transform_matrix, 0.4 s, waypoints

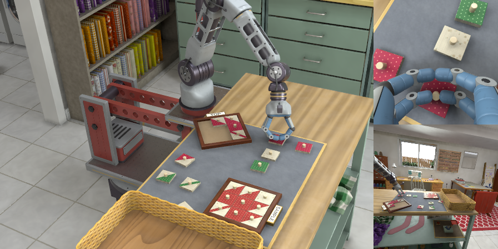R 826 -285 28, 20 -42 -88, -90 -44 0, 0, tips 18 -8 130, 18 6 130, -18 13 130, -18 -13 130. Base. Camera 1345 -1745 1154, -44 70 -56, 87 50 -6
matrix: 0.387 -0.900 0.201 0.826 -0.794 -0.436 -0.423 -0.285 0.468 0.004 -0.884 0.028; gripper: 0.000; thumb: 0.018 -0.008 0.130; index: 0.018 0.006 0.130; middle: -0.018 0.013 0.130; ring: -0.018 -0.013 0.130
base: 0.000 0.000 0.000

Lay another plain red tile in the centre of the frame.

matrix: 0.386 -0.900 0.201 0.822 -0.794 -0.435 -0.423 -0.286 0.469 0.004 -0.883 0.062; thumb: 0.018 -0.006 0.129; index: 0.018 0.002 0.129; middle: -0.018 0.009 0.129; ring: -0.018 -0.010 0.129
